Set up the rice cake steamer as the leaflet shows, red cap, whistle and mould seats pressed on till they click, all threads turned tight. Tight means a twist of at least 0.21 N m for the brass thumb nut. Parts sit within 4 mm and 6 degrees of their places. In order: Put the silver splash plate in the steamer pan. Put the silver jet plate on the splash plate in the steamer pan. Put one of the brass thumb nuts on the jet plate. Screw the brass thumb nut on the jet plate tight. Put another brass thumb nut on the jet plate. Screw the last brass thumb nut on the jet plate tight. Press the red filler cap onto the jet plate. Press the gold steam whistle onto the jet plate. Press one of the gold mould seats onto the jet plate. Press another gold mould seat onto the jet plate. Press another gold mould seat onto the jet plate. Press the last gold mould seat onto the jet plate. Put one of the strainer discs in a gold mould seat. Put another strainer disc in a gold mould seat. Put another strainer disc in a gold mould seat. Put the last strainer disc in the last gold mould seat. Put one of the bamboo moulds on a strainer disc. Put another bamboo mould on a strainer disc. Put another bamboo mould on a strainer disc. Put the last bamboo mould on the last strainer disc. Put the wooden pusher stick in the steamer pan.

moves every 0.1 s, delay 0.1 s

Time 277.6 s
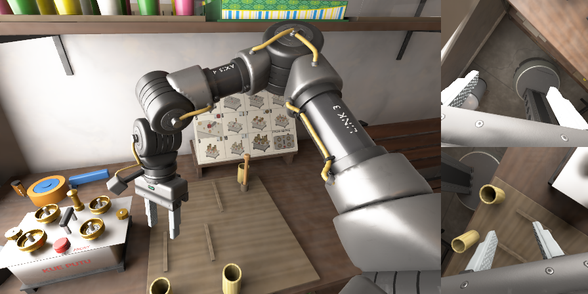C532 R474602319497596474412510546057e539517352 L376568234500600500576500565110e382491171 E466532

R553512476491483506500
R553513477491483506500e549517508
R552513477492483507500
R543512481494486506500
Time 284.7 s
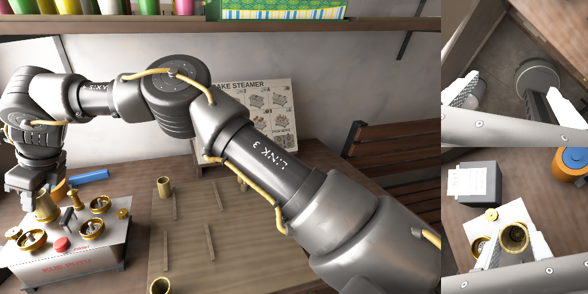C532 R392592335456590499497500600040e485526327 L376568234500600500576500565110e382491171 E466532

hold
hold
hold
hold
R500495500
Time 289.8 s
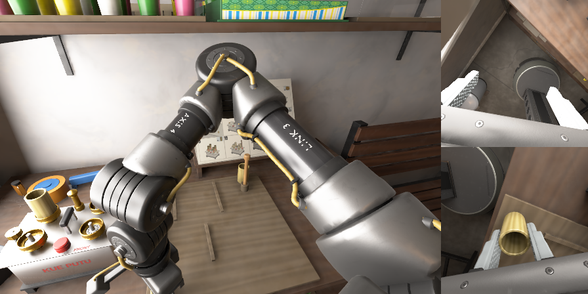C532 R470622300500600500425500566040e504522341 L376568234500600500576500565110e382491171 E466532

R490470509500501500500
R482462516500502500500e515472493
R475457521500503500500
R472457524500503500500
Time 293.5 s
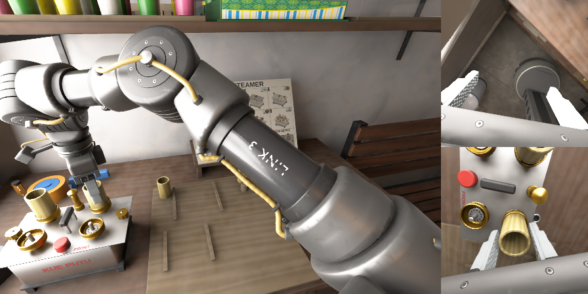C532 R423593342499600500438500579052e484517319 L376568234500600500576500565110e382491171 E466532

R500498500
R500490500
R501481500
R503469499
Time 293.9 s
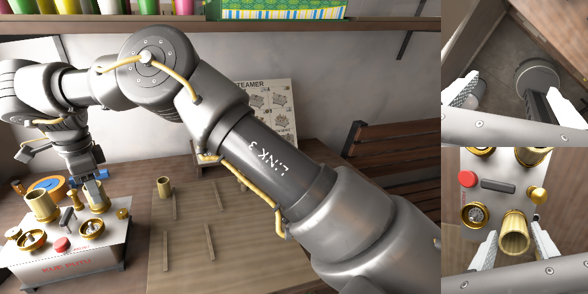C532 R423591342499600500438500579052e484515317 L376568234500600500576500565110e382491171 E466532

R507463497500501500500
R519471493499501501500
R534485488498502502506
R547497488498502504500e563479545
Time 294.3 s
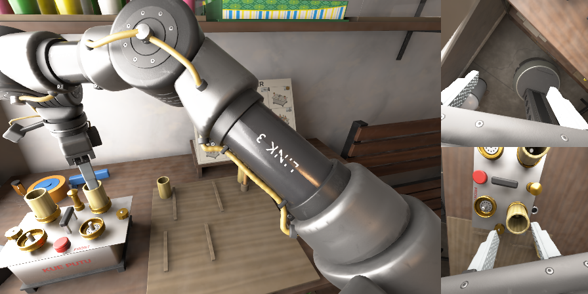C532 R426579340499600500439500579052e488508316 L376568234500600500576500565110e382491171 E466532

R554504489497503506500e572487549
R552513496496504507500
R546521506495505508500
R531527524494506509500
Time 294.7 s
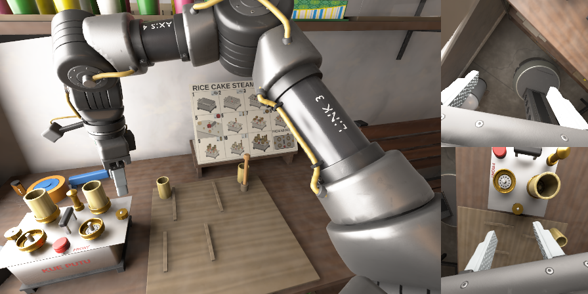C532 R446581336491600497442497582058e514503335 L376568234500600500576500565110e381491171 E466532

R516529539494506509500
R503528548494505509500
R494526551494505508500
R488524553495505508500
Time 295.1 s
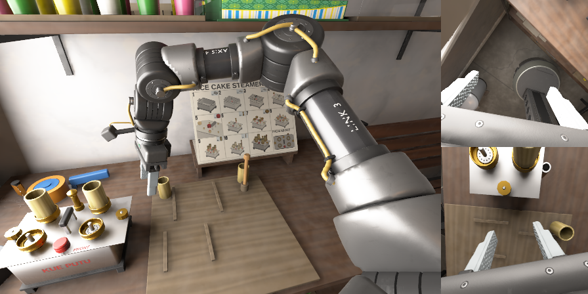C532 R454593352476597489450498586058e532518351 L376568234500600500576500565110e382491171 E466532

R487524553495505508500
R492525551495505509500
R498527547495505509500
R502525533496504506500
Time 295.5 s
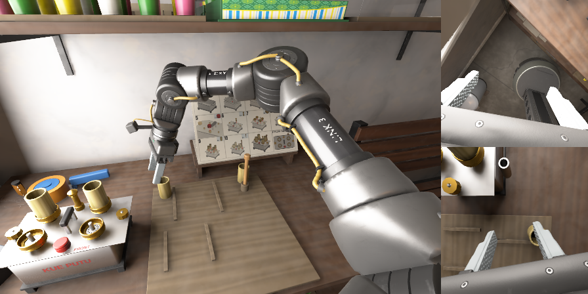C532 R450602371466593484456499590058e531527354 L376568234500600500576500565110e382491171 E466532

R503521518498502504500
R501512506
hold
hold
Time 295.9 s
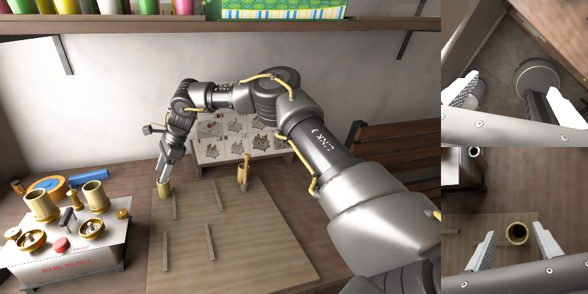C532 R451611381460590482459500591058e531536357 L376568234500600500576500565110e382491171 E466532

hold
hold
R499505500
R499512500
R499520500
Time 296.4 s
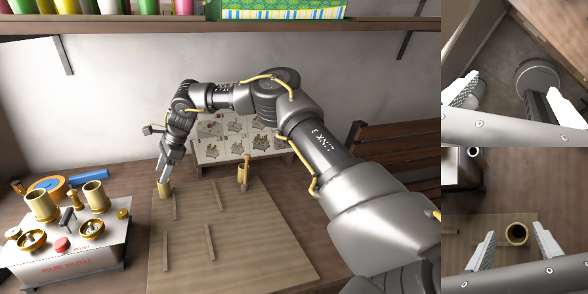C532 R450612381460590482459500591058e531537357 L376568234500600500576500565110e382491171 E466532

R500522500
R500521501
R500516500
R500509500
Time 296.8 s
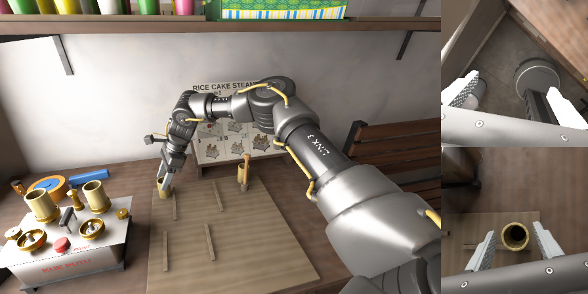C532 R450619381460590482459500591058e530541358 L376568234500600500576500565110e382491171 E466532

hold
hold
R500500500500501499460
R500500500500500499460
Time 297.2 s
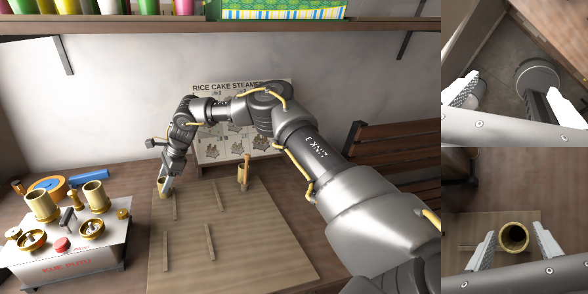C532 R450622381460590482459500591058e530542358 L376568234500600500576500565110e382491171 E466532

R499500500500500500460
R500500500500500500460
R500500500500500500460
hold
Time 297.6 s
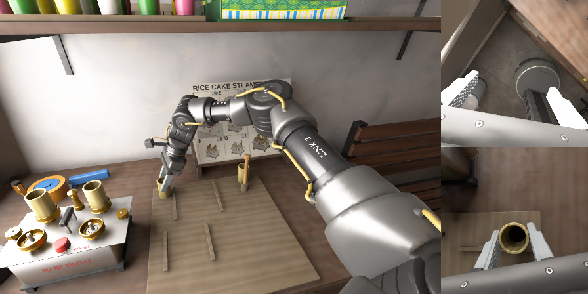C532 R450622381461590482459500591040e530542358 L376568234500600500576500565110e382491171 E466532

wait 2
R500491499
R499481497
R494468489500502500500
R489460478500504500500
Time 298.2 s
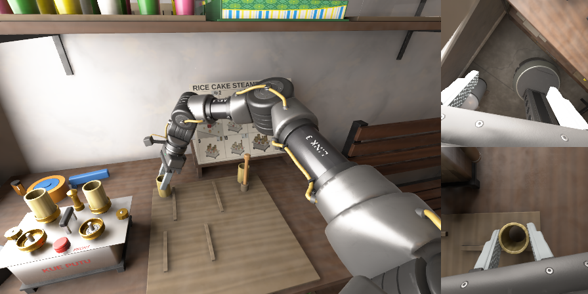C532 R450617380460590482459500591040e530538357 L376568234500600500576500565110e382491171 E466532

R486457468500504500500
R487459462500504500500
R490461458499505500500
R492462456499505500500
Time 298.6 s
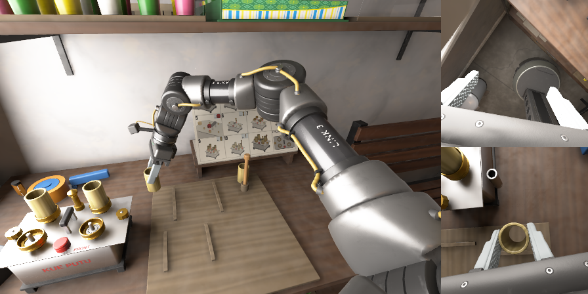C532 R444600367459590485465500594040e533528355 L376568234500600500576500565110e382491171 E466532

R495468452500505500500e506478493
R496473448500506500500e503479492
R495480446499506500500
R493485445499506500500
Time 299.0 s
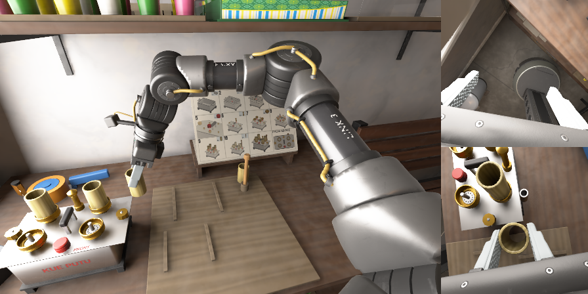C532 R442589350458590488472499596040e534522353 L376568234500600500576500565110e382491171 E466532

R488488444500506500500
R483489446500506500500
R473489451499507500500
R463489459499507500500
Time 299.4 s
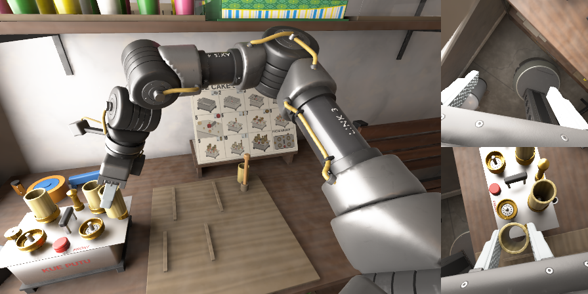C532 R437582325457590492482500598040e524515347 L376568234500600500576500565110e382491171 E466532

R453491471500507500500
R447494483500506500500
R444496494500505500500e452497468
R443497502500505500500
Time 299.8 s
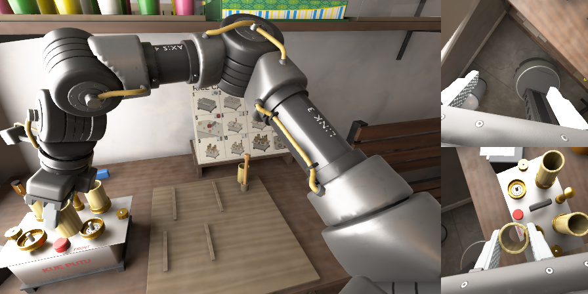C532 R417579314457590496491501600040e503513335 L376568234500600500576500565110e382491171 E466532

R448499507501504501500
R458504508501503501500
R473510508
R487514505500501501500
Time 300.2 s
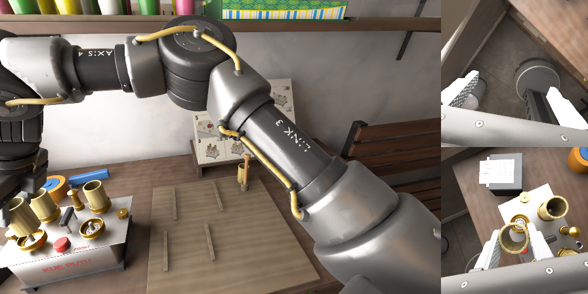C532 R398580316457590498496500600040e489516324 L376568234500600500576500565110e382491171 E466532

R496511503
hold
R501500501
hold
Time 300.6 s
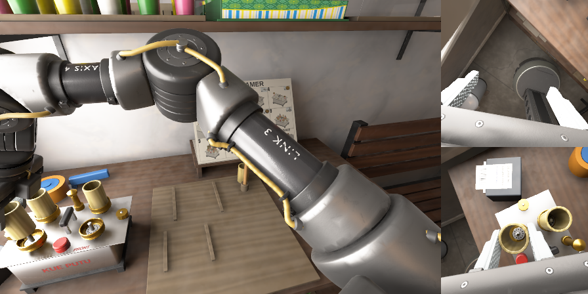C532 R396583317457590498497500600040e488518324 L376568234500600500576500565110e382491171 E466532

hold
R502502500
R503504500500500501500
R502508500
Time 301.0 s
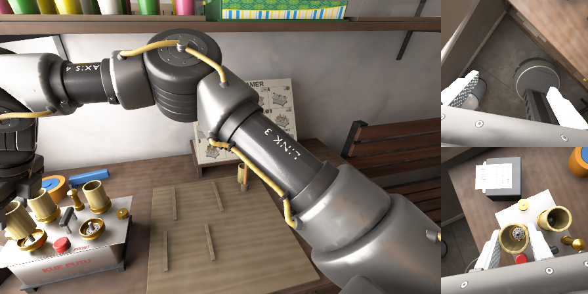C532 R396584317457590498497500600040e489518325 L376568234500600500576500565110e382491171 E466532

R501511500
R500513500
R500513500
R500512500
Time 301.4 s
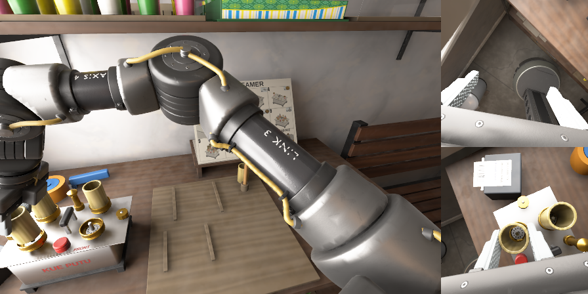C532 R397588317456590498497500600040e489521327 L376568234500600500576500565110e382491171 E466532

R501509500
R501505500
hold
hold
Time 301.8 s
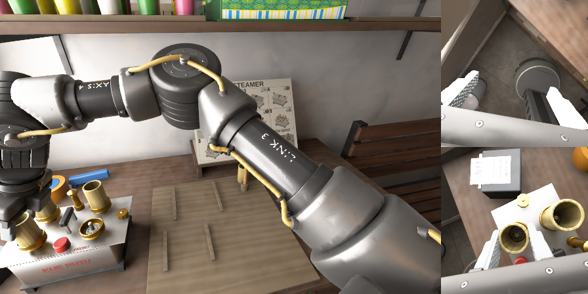C532 R397591317456590498497500600040e488522328 L376568234500600500576500565110e382491171 E466532

R500502500500500499512
R500501500
hold
hold
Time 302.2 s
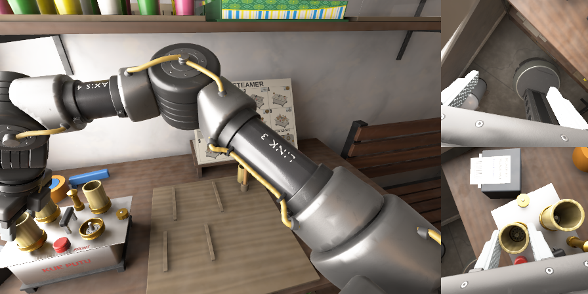C532 R397591317456590499497500600050e488522328 L376568234500600500576500565110e382491171 E466532

hold
hold
R501495500
R501489500
R501481501
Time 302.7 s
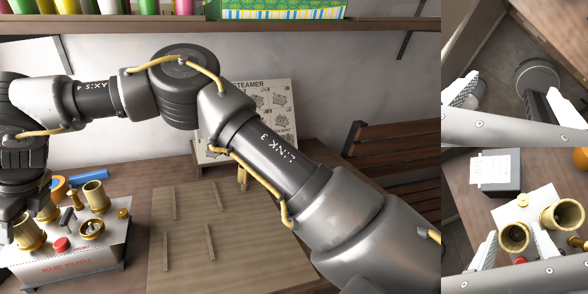C532 R397591317456590499497500600052e488521327 L376568234500600500576500565110e382491171 E466532

R501476501
R506479503499502500500
R514487507497505499500
R524495512495509498500
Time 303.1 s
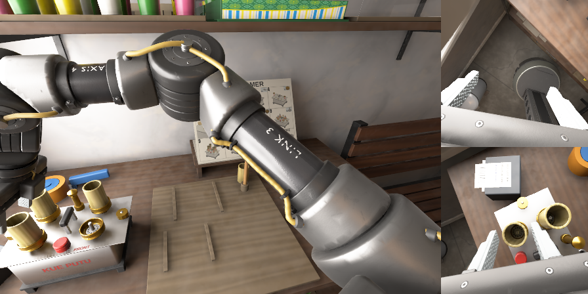C532 R398582318456590499499501600052e491517327 L376568234500600500576500565110e382491171 E466532

R532499515494511497500
R538501515493513497506
R540501512493513496500
R538501509493512496500
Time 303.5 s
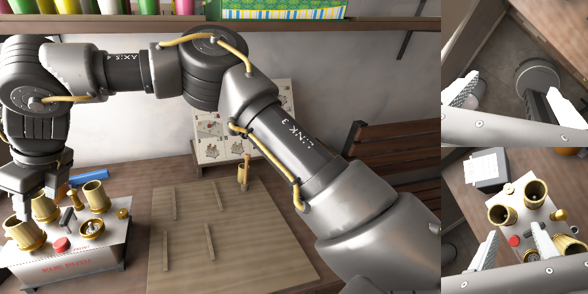C532 R409582322459591498513508599052e499517334 L376568234500600500576500565110e382491171 E466532

R533501506494510497500
R529502504495508497500
R527504504496507497500
R531506503496509497500
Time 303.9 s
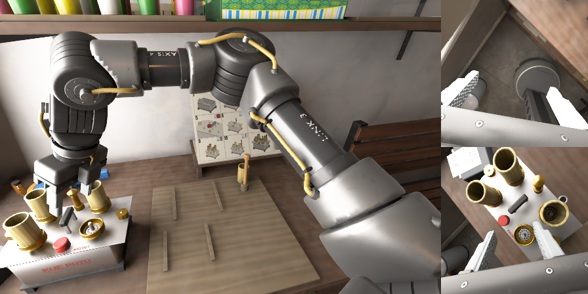C532 R423582325462593496528515595058e510517342 L376568234500600500576500565110e382491171 E466532

R538507503495511497500e529502515
R546509503494513496500e535503516
R553510503493515495500e540505517
R558512502492516495500e544508517
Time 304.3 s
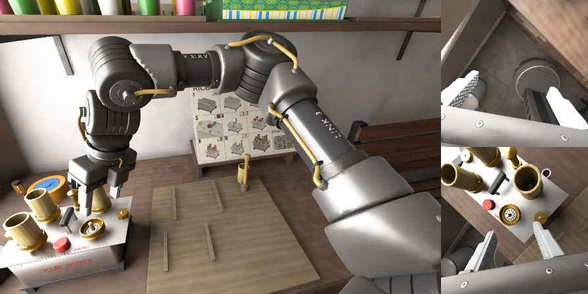C532 R441586327466594495545521587058e526519350 L376568234500600500576500565110e382491171 E466532

R559511502492516495500
R560512502493516494500e548503510
R560512503493517494500e549498504
R559512505493517494500e551501503
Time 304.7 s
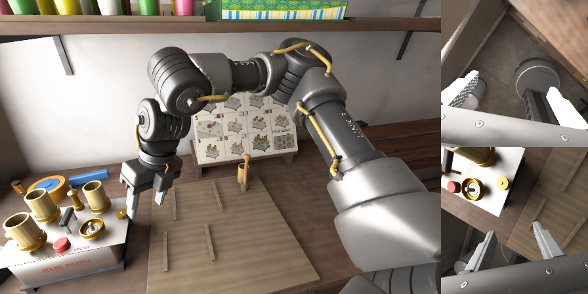C532 R462590328470595493563525574058e540521354 L376568234500600500576500565110e382491171 E466532

R558511507493518494500
R557512510493518493500
R556512514494518493500
R554513519494518493500e550507494
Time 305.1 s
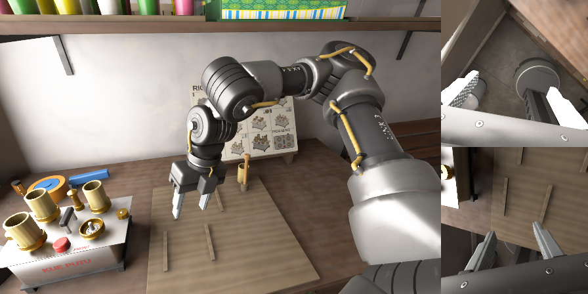C532 R489595331477597491583525550058e566525355 L376568234500600500576500565110e382491171 E466532

R551512524494519493500e547503490
R546512529494519493500e540501489
R542513535495519493500e532500489
R535512542496518493500e521499492
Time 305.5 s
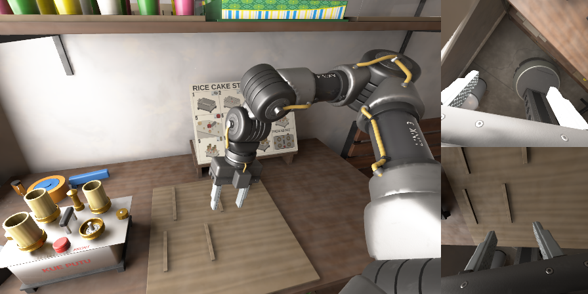C532 R507600340482598488594521527058e580527352 L376568234500600500576500565110e382491171 E466532

R530511548496518493500e511503497
R524511553497517493500e500504502
R518511556497516494500e488504506
R512509554498514494500e481502508
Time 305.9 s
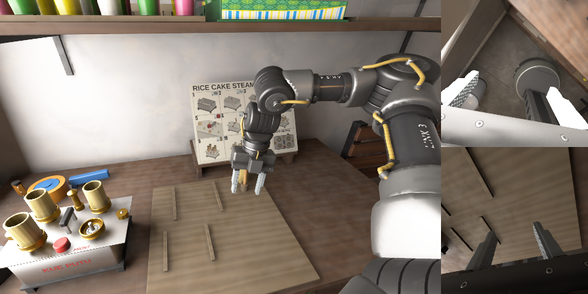C532 R521606362488598485599512499058e585528351 L376568234500600500576500565110e382491171 E466532

R506507548499512495500e476501509
R503506540500509496500e475499508
R500504533500507497500
R499503529500505498500
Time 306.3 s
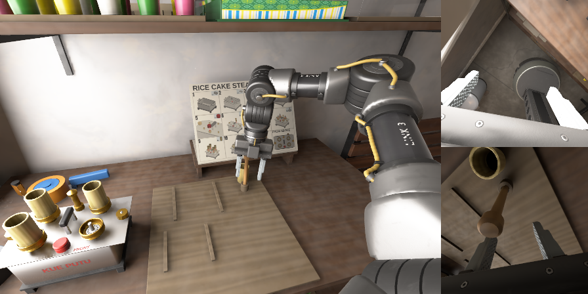C532 R523608378491598484598506484058e578528353 L376568234500600500576500565110e382491171 E466532

R499503528500505498500
R498504529500505498500
R497504531500506497500
R497503530500505497500
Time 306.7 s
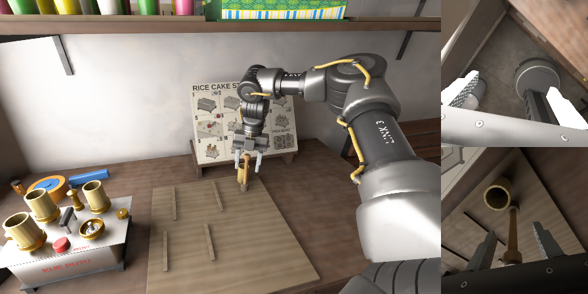C532 R523610392493598483597503475058e564529357 L376568234500600500576500565110e382491171 E466532

R497502525500504498500
R498502517500503499500
hold
R500500502
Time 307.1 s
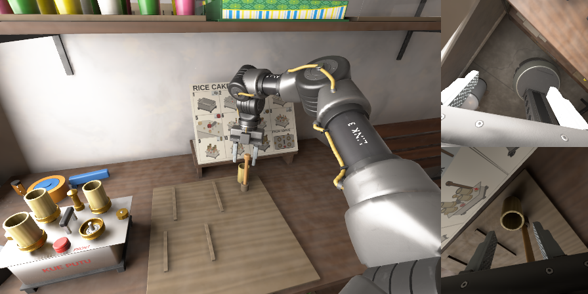C532 R522611401495598483595500470058e554531358 L376568234500600500576500565110e382491171 E466532

hold
hold
R500506500
R500513500
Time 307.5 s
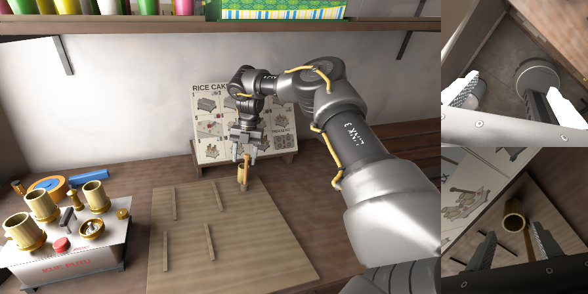C532 R522611401495598483595500470058e554531358 L376568234500600500576500565110e382491171 E466532

R501520500
R501523500
R500522500
R500517500
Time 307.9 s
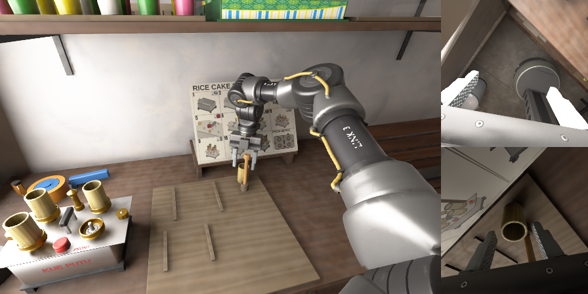C532 R522619401495598483595500470058e555536359 L376568234500600500576500565110e382491171 E466532

R500509500
hold
hold
R500500500500500500460
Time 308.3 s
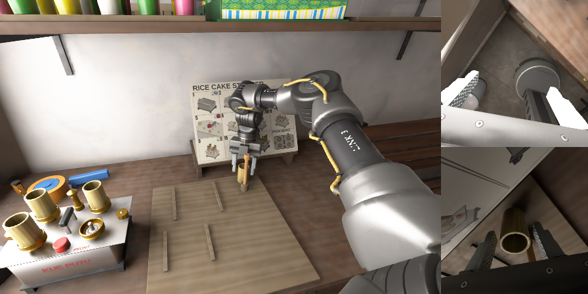C532 R522622401495598483595500470058e556538360 L376568234500600500576500565110e382491171 E466532

R500500500500500500460
R500500500500500500460
R500499500500500500460
R500499499500500500490
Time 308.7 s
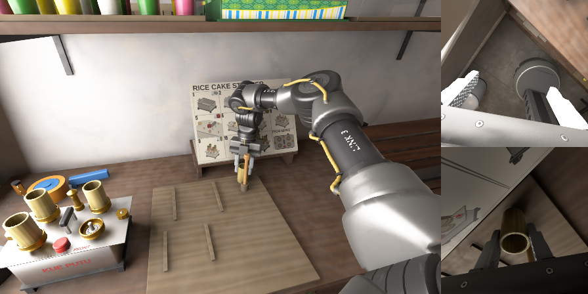C532 R522622401495598483595500470040e556538360 L376568234500600500576500565110e382491171 E466532

R500500499500500500490
R500500500500500500490
hold
hold
hold
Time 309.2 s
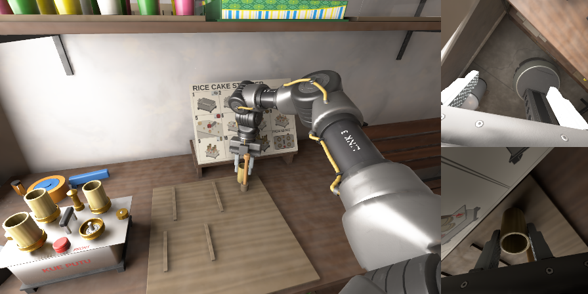C532 R522622401495598483595500470040e556538360 L376568234500600500576500565110e382491171 E466532

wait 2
R498494499501500500500
R495487499502501500500
R489484497503504499500
R484484495504506499500
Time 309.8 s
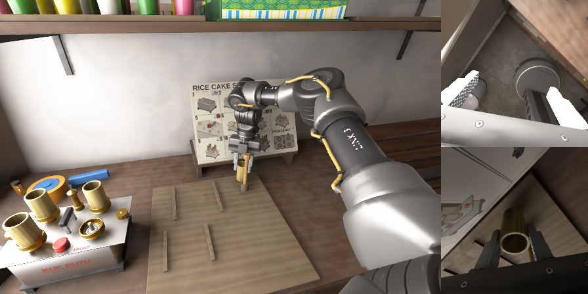C532 R521619401495599485595500469040e556536359 L376568234500600500576500565110e382491171 E466532

R480486493504507498500
R479487492504507498500
R479488491504506498500e495489497
R479488490504506499500e494485496
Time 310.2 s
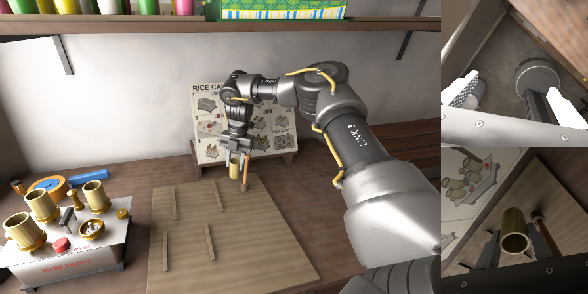C532 R512613397497600492591500459040e555532358 L376568234500600500576500565110e382491171 E466532

R478489488503505499500e491484495
R477490484502505499500
R470489477501505499500
R464489470501505500500e485487495
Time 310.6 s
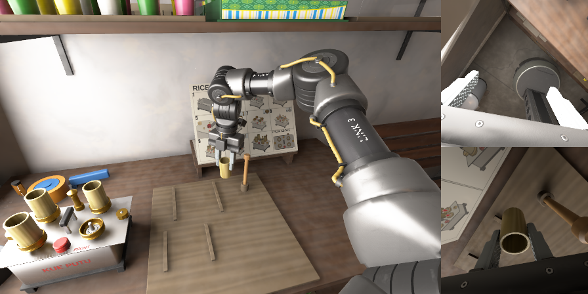C532 R503609392498600496588500453040e552527357 L376568234500600500576500565110e382491171 E466532

R460491463500504500500e481486494
R460493458499504500500e479488494
R459494459500505500500
R458493461501506499500
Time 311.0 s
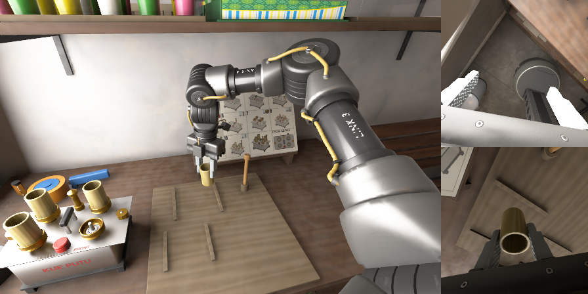C532 R485606375498600497584500446040e542522354 L376568234500600500576500565110e382491171 E466532

R457491462502508498500e463485487
R457489462503510497500e458482483
R458486462504511497500e455482479
R459484462505512496500e453481473
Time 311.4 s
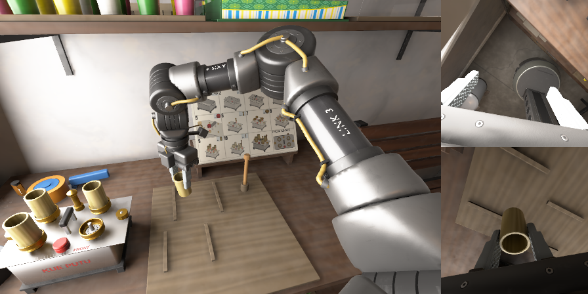C532 R470602361501600501578500437040e530517350 L376568234500600500576500565110e382491171 E466532

R462480464504513497500e455479469
R464477463502512498500e460476465
R466473462500509500500e470479468
R466471460498505503500e478484474
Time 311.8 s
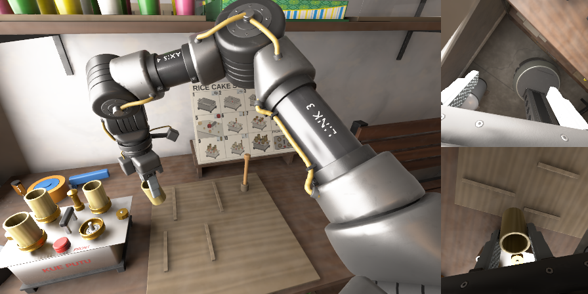C532 R453592344506600505565500424040e509506334 L376568234500600500576500565110e382491171 E466532

R464473460494498507500e487490484
R461477462491493509500
R459485467490489510500
R459494474490488510500
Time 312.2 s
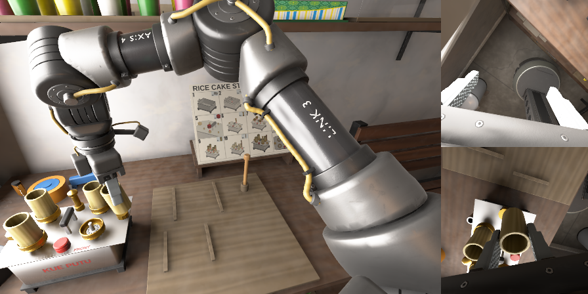C532 R439583330497600497568500427040e505504329 L376568234500600500576500565110e382491171 E466532

R467503483493491507500
R479507491496495504500
R490505496498497502500
hold
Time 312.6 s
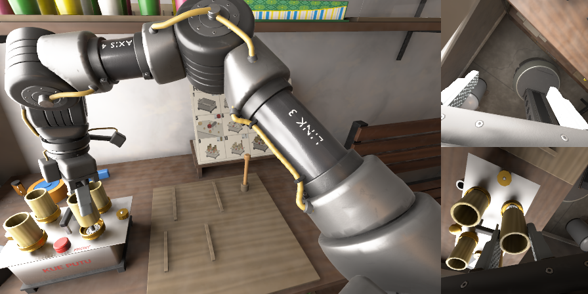C532 R427584323489599487576500435040e499508328 L376568234500600500576500565110e382491171 E466532

hold
hold
hold
R500502501
R500504501
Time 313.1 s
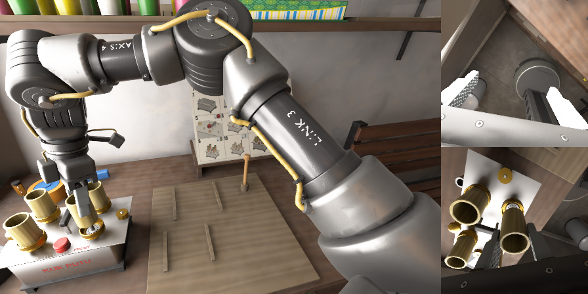C532 R427585323489598487577500436040e499509328 L376568234500600500576500565110e382491171 E466532

R500508501
R501511500
R501513500
R500513500
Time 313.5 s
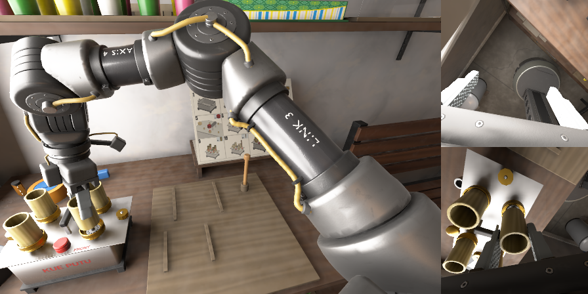C532 R427588323489598487577500436040e498511330 L376568234500600500576500565110e382491171 E466532

R500511500
R500509500
R500506500
hold
